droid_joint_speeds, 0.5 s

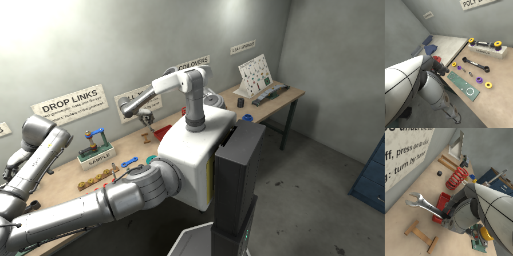R joints 83 50 -101 86 88 -100 172, 656 -369 133, 0 -5 -100, -50 -87 5, 12, tips 16 34 134, 26 62 135, 8 62 134, -11 46 60. L joints 65 72 -46 129 62 -116 108, 589 343 368, 0 0 -100, -67 -74 0, 104, tips 9 10 133, 25 -112 135, 6 -113 135, -11 -113 131. Torso joints 707. Base. Camera -251 518 987, 42 -68 -60, -87 -50 -5

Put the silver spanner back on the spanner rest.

[-0.20, -0.39, -0.04, -0.63, 0.04, 0.12, 0.00, 1.00, 0.000, 0.000, 0.000, 0.000, 0.000, 0.000, 0.000, 0.000, 0.000, 0.000, 0.000, 0.000, 0.00, 0.00, 0.00, 0.00, 0.00, 0.00, 0.00, 0.00, 0.000, 0.000, 0.000, 0.000, 0.000, 0.000, 0.000, 0.000, 0.000, 0.000, 0.000, 0.000, 0.001, 0.000, 0.000, 0.000]
